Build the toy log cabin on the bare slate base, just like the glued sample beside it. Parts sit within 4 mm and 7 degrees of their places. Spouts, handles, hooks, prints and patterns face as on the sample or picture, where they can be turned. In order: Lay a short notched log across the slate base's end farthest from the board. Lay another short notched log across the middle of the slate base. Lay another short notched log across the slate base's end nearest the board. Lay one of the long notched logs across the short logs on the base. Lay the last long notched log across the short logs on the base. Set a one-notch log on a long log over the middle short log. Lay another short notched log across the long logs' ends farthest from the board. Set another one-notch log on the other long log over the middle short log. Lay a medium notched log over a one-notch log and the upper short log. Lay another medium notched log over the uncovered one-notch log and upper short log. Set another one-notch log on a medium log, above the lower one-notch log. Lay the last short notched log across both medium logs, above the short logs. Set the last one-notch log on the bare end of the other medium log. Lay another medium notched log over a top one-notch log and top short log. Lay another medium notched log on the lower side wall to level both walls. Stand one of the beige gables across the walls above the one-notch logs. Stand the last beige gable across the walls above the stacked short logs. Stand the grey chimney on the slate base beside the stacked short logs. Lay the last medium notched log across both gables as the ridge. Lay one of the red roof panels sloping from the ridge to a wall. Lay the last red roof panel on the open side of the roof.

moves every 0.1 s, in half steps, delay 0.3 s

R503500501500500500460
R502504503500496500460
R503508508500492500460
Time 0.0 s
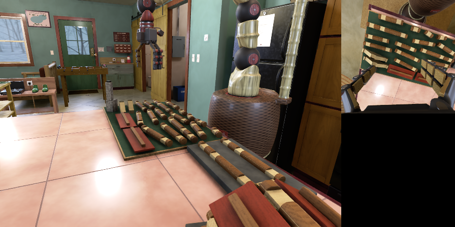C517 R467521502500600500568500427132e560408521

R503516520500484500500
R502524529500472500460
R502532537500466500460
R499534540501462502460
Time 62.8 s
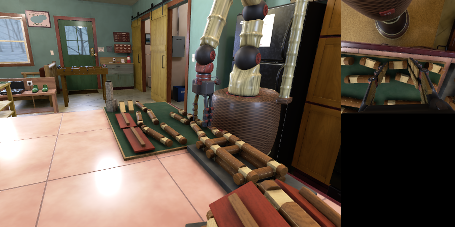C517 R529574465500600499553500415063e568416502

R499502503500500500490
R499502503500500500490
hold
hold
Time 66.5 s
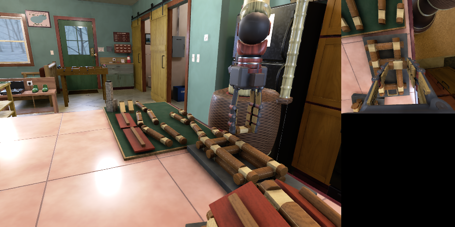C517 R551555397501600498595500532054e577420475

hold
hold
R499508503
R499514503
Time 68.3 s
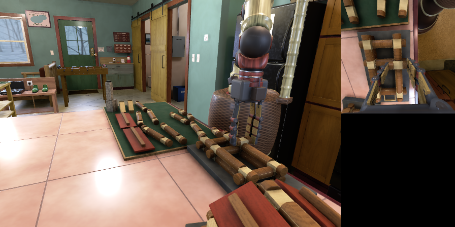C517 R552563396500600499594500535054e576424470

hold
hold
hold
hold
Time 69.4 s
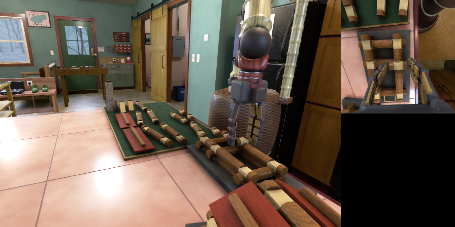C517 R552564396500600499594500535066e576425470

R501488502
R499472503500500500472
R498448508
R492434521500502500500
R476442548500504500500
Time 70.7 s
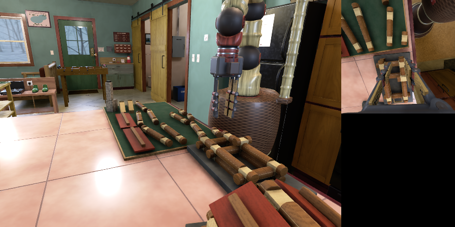C517 R539549419501600498596500527038e576413491

R460550572503508501500
R472556553
R483554534501502502500
R493540516
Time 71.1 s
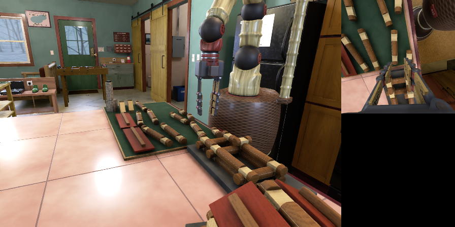C517 R528554437500600498598500521038e573413498

R497524507
R499512503
R501508502
hold
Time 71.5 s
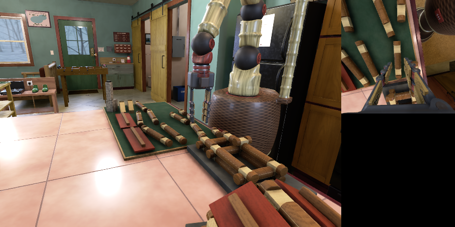C517 R524564444500600499598500519038e568416496

hold
hold
R499512503
R500524504
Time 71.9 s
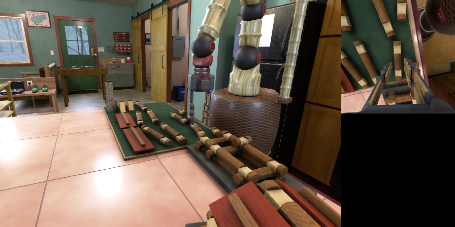C517 R524566444500600499598500519038e567417495

R500534504
R499536503500500500462
R499530503
R500520504
hold
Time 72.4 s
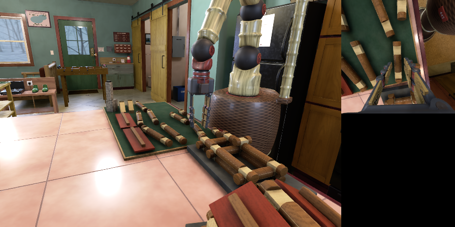C517 R524570444500600499598500519038e565419493

R502502503
hold
hold
hold
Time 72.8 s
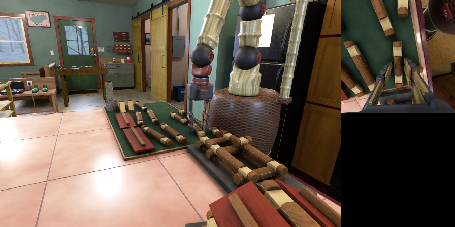C517 R524574444500600500598500519037e563421490

R501488502
R503470498500502500500
R507444484500510500500
R513428468500518500500
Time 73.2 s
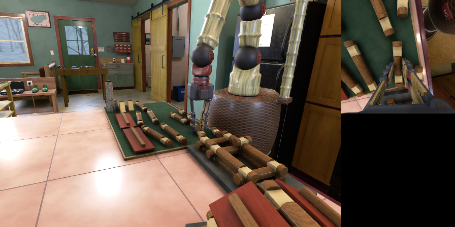C517 R524574444500600500598500519025e563421490

R519426448500526500500
R523436434499532498500
R524452426499536498500
R525464423499538498500
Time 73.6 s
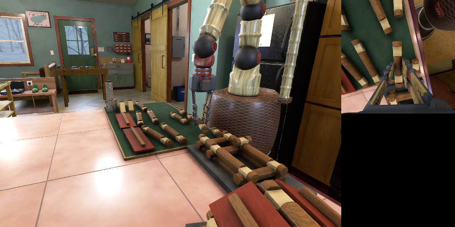C517 R525563441499600499599501512024e569416494

R526474425499538498500
R525478428499538498500
R527482429497538499500
R525488428498538501500
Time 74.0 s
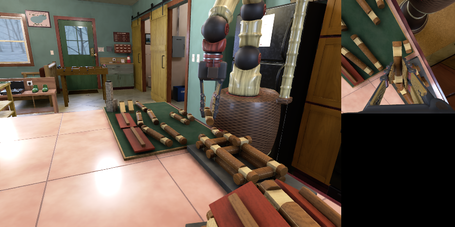C517 R531552425500600500599500487024e573414491

R527492426498536501500
R527494426499536498500
R525498428499538498500
R523500427497538499500
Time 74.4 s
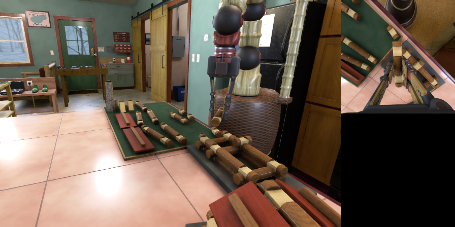C517 R536548409500600500591500460024e574416484

R525502428497538499500
R528504428497538499500
R527510426498536501500
R526514425498536501500
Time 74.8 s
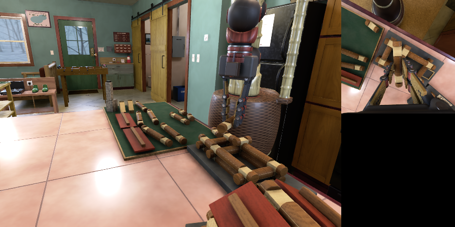C517 R542547392500600500577500436024e574421474

R524520429497536499500
R523522431497536499500
R520528445497530499500
R516534457497522499500
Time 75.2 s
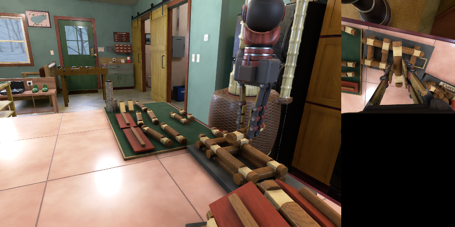C517 R548549376500600500557500418024e575427463

R510530478497514499500
R503520493
R501512502
hold
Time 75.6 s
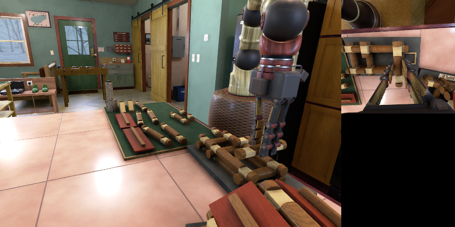C517 R552555363500600500537500407024e576435453

hold
hold
R500508504
R500514504
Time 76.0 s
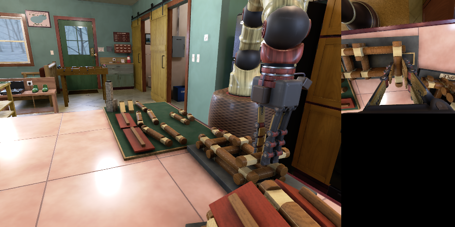C517 R553558362500600499535499406024e576437451

R500520504
R499520503
R499518503
R499512503
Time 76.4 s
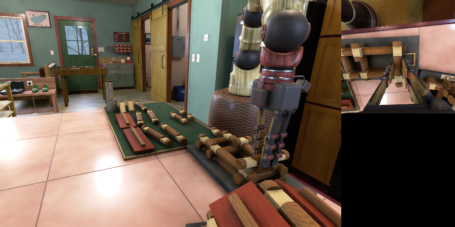C517 R553560362500600499535499406024e575438451

R500506504
hold
hold
hold
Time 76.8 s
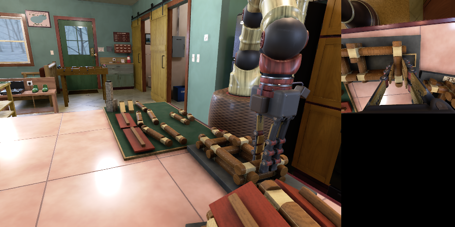C517 R553563362500600499535499406024e575439449

R499502503500500500512
hold
hold
hold
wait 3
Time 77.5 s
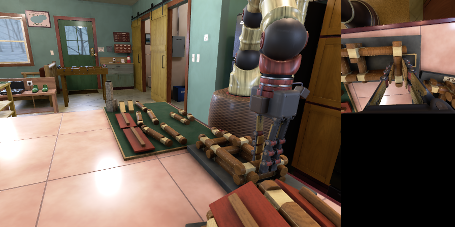C517 R553563362500600499535499406025e575440449

hold
R501486502
R501472506500500500533
R498452523
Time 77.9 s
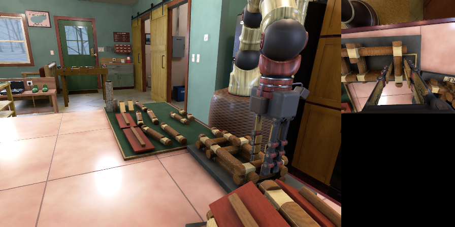C517 R553563362500600499535499406036e575440449

R494444546500502500500
R490454575500504500500
R488476597500506500500
R485492608500506500500
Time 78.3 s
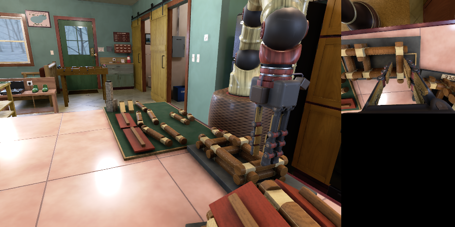C517 R552556364500600499535499406036e576436452

R485498608500506500500
R485504608502506499500
R485508608503506501500
R485512608503506501500
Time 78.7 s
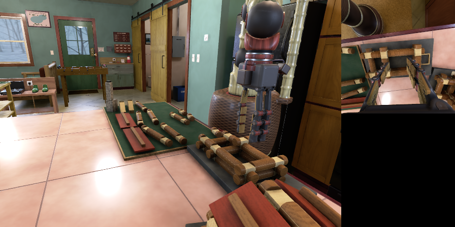C517 R549551384500600498531498405059e576425467

R487514607503506501500
R487516607502506499500
R486520606500506500500
R486526603501506502500
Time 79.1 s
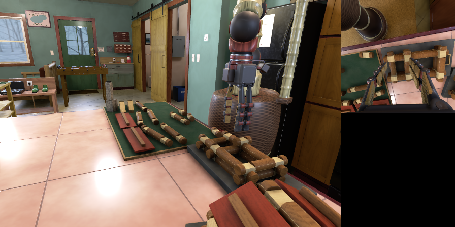C517 R546553407500600498527498404069e577418481

R488530597503506501500
R490536579503504501500
R493536556503504501500
R496530531
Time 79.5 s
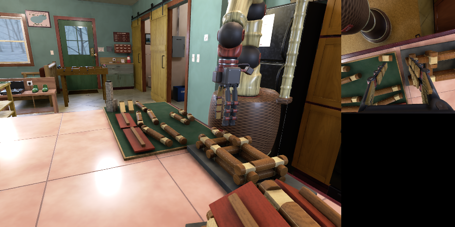C517 R543558429500600498522498403069e577414492

R499522513
R499514506
hold
hold
